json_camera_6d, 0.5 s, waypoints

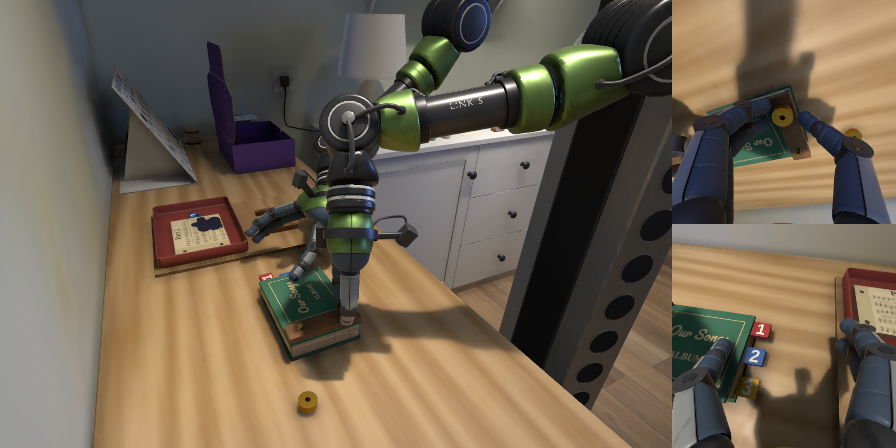R -107 48 691, -69 71 -16, -62 -46 64, 119, tips 0 -69 145, 12 68 147, -12 68 147. L 14 112 553, -2 84 54, 1 54 -84, 30, tips 0 24 145, 12 -23 146, -12 -22 146. Base. Camera 423, 2 -88 -47
{"right": {"position": [-0.107, 0.048, 0.691], "rotation": [-0.383, -0.540, -0.749, -0.616, -0.456, 0.643], "gripper": 0.119, "thumb": [0.000, -0.069, 0.145], "index": [0.012, 0.068, 0.147], "middle": [-0.012, 0.068, 0.147]}, "left": {"position": [0.014, 0.112, 0.553], "rotation": [1.000, 0.015, 0.019, 0.007, 0.541, -0.841], "gripper": 0.030, "thumb": [0.000, 0.024, 0.145], "index": [0.012, -0.023, 0.146], "middle": [-0.012, -0.022, 0.146]}, "base": [0.000, 0.000, 0.000]}

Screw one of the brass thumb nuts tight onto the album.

{"right": {"position": [-0.105, 0.056, 0.697], "rotation": [-0.369, -0.510, -0.777, -0.610, -0.498, 0.616], "gripper": 0.105, "thumb": [0.000, -0.063, 0.147], "index": [0.012, 0.068, 0.146], "middle": [-0.012, 0.068, 0.146]}, "left": {"position": [0.015, 0.111, 0.554], "rotation": [0.294, -0.448, 0.844, 0.951, 0.222, -0.213], "gripper": 0.029, "thumb": [0.000, 0.024, 0.145], "index": [0.012, -0.023, 0.146], "middle": [-0.012, -0.022, 0.146]}, "base": [0.000, 0.000, 0.000]}
